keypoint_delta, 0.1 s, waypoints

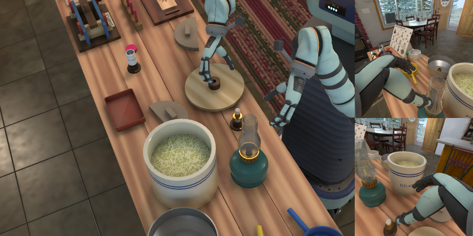R 11 1147 984, 35 80 -48, -81 0 -59, 69, tips 13 -2 104, 18 80 105, 3 81 105. L 133 1054 768, -64 76 -6, -10 0 99, 69, tips 13 1 104, 18 -79 105, 4 -80 105. Base. Camera 1367, -8 81 58, 99 10 0

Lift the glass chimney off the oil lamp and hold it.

R499500500t500499500i500500500m500500500 L479522491506500499492500525t500493500i500505500m500507500 B499499500
